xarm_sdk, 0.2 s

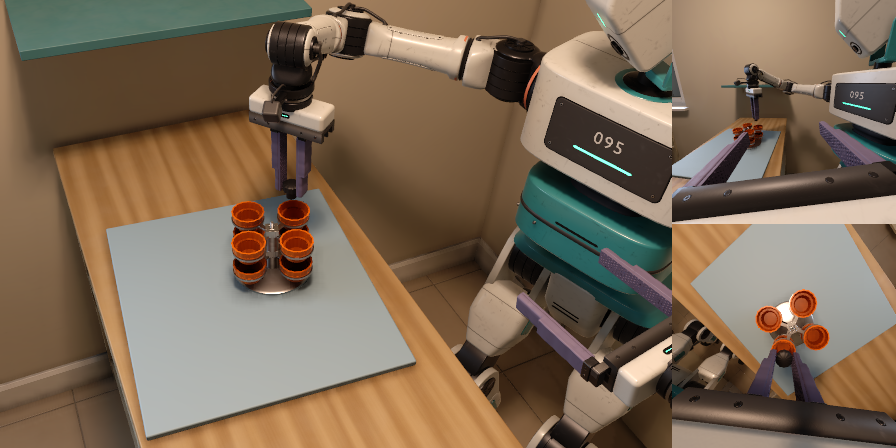R 452 -376 176, -1 0 -100, 36 -93 -1, 28. L 402 105 283, -25 -97 -7, -96 23 14, 128. Camera 1064 321 901, -54 -52 -66, -72 69 5
right.set_servo_cartesian([451.9, -375.9, 176.3, -179.6, 0.5, 21.1])
right.set_gripper_position(187)
left.set_servo_cartesian([401.9, 104.5, 283.0, 117.1, -81.2, -41.1])
left.set_gripper_position(850)

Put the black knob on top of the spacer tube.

right.set_servo_cartesian([492.0, -370.8, 166.3, -180.1, 0.1, 29.1])
right.set_gripper_position(0)
left.set_servo_cartesian([402.0, 104.6, 282.7, 116.8, -81.2, -40.7])
